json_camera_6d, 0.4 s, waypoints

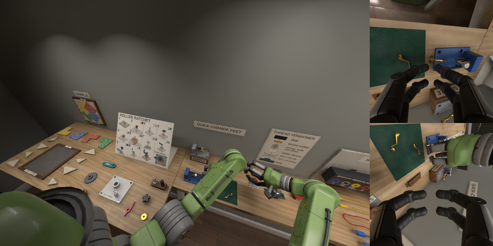R 315 244 630, -58 0 82, -49 -81 -34, 16, tips 18 -16 131, 18 16 131, -18 16 131, -18 -16 131. L 137 301 701, -25 58 77, -91 -42 2, 10, tips 18 13 147, 18 -13 146, -18 -13 147, -18 13 147. Base. Camera 710, 0 -81 -59
{"right": {"position": [0.315, 0.244, 0.630], "rotation": [-0.656, 0.593, -0.467, -0.486, -0.805, -0.340], "gripper": 0.016, "thumb": [0.018, -0.016, 0.131], "index": [0.018, 0.016, 0.131], "middle": [-0.018, 0.016, 0.131], "ring": [-0.018, -0.016, 0.131]}, "left": {"position": [0.137, 0.301, 0.701], "rotation": [-0.330, 0.701, -0.632, -0.910, -0.415, 0.015], "gripper": 0.010, "thumb": [0.018, 0.013, 0.147], "index": [0.018, -0.013, 0.146], "middle": [-0.018, -0.013, 0.147], "ring": [-0.018, 0.013, 0.147]}, "base": [0.000, 0.000, 0.000]}

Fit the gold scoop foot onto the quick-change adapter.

{"right": {"position": [0.315, 0.244, 0.629], "rotation": [-0.656, 0.593, -0.467, -0.486, -0.805, -0.340], "gripper": 0.015, "thumb": [0.018, -0.015, 0.131], "index": [0.018, 0.016, 0.130], "middle": [-0.018, 0.016, 0.131], "ring": [-0.018, -0.016, 0.130]}, "left": {"position": [0.133, 0.328, 0.722], "rotation": [-0.332, 0.744, -0.579, -0.912, -0.411, -0.005], "gripper": 0.010, "thumb": [0.018, 0.013, 0.147], "index": [0.018, -0.013, 0.146], "middle": [-0.018, -0.013, 0.147], "ring": [-0.018, 0.013, 0.147]}, "base": [0.000, 0.000, 0.000]}
